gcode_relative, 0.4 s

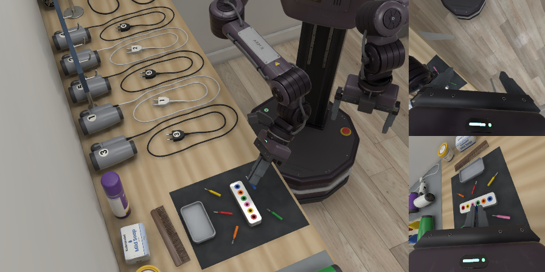R 688 -20 67, 66 -26 -71, -70 -56 -45, 5. L 537 192 222, 0 0 -100, 0 100 0, 110. Camera 1309 145 1064, -56 -27 -79, -38 92 -4

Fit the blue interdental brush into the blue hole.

T1 G91 G1 X-0.7 Y-21.7 Z-6.9 A-19.6 B1.1 C13.1 S0.0
